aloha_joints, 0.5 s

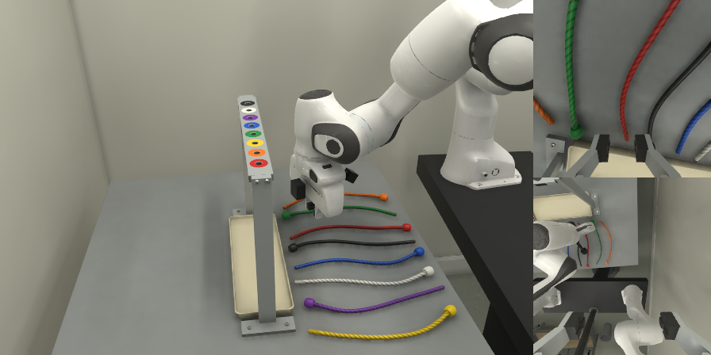R joints 6 -20 4 103 2 97 10, 479 -273 1321, 0 0 -100, 0 -100 0, 80. L joints 30 32 10 110 -7 39 66, 543 -41 845, 0 0 -100, -36 93 0, 26. Camera 650 962 1494, 0 -87 -49, -100 2 -3
[0.532, 0.556, 0.166, 1.914, -0.131, 0.683, 1.146, 0.33, 0.101, -0.352, 0.078, 1.796, 0.027, 1.697, 0.177, 1.00]

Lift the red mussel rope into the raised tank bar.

[0.544, 0.629, 0.151, 1.903, -0.144, 0.621, 1.155, 0.33, 0.101, -0.353, 0.079, 1.796, 0.027, 1.697, 0.178, 1.00]
